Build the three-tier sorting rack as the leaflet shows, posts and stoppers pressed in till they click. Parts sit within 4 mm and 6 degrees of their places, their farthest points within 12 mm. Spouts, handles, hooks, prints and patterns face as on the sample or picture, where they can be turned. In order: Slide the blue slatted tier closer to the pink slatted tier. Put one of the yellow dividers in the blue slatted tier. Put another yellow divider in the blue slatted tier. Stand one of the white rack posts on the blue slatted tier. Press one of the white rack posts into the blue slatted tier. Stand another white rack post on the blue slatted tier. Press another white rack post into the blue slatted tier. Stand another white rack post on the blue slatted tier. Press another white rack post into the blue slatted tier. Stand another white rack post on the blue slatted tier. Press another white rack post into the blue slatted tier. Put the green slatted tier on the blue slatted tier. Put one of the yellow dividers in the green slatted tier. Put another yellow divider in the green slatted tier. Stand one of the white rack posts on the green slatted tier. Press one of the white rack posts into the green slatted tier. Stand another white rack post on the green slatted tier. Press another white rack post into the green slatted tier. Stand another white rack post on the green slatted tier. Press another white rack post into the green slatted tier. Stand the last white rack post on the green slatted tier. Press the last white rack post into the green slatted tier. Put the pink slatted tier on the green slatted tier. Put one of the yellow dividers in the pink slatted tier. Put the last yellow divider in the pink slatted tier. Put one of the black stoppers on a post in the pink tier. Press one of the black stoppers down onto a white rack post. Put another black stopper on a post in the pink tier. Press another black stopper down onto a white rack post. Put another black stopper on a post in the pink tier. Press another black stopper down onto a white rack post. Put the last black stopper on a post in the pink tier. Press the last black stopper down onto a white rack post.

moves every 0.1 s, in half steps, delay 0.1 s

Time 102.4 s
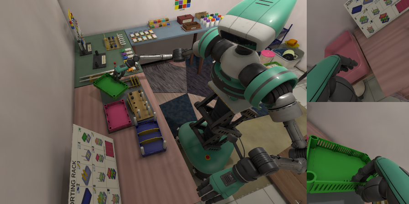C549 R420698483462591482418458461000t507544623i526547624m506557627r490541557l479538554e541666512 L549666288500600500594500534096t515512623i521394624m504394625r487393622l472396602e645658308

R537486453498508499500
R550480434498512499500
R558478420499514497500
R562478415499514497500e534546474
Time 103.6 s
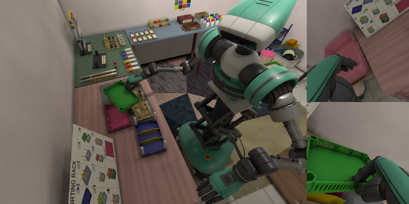C549 R454686438462592490409461487000t507544622i526547624m506557627r490541557l479538554e557687492 L549666288500600500594500534096t515512623i521394624m504394625r487393622l472396602e645658308

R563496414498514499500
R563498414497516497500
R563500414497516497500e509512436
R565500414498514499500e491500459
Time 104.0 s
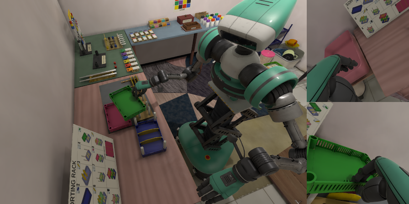C549 R466686422462592492408462497000t507544622i526547624m506557627r490541557l479538554e560691481 L549666288500600500594500534096t515512623i521394624m504394625r487393622l472396602e645658308

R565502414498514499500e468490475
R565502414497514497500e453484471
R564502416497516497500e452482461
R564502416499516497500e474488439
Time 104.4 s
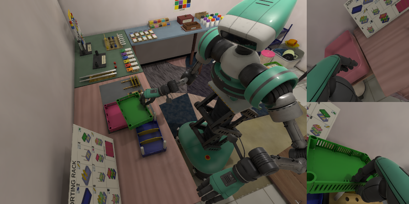C549 R479686405462592495408462508000t507544622i526547624m506557627r490541557l479538554e555690474 L549666288500600500594500534096t515512623i521394624m504394625r487393622l472396602e645658308

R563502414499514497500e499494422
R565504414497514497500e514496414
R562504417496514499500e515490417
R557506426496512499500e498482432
